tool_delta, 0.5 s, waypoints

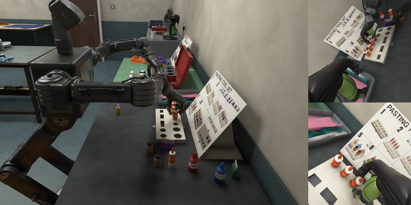R 123 544 999, -2 100 0, 97 1 26, 37, tips 15 21 124, 24 73 125, 7 73 125, -10 39 64, -22 39 58. L 10 446 1239, 1 100 0, -79 1 61, 43, tips 15 -17 124, 23 -76 126, 7 -76 126, -10 -40 66, -21 -39 60. Base. Camera 620, 1 44 90, 100 -2 0

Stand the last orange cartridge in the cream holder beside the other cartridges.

R500500485500500500502t500498501i500500500m500501501r500501502l500500501 L500500500500500500501t500500500m500500500r500500500l500500500 B500500500
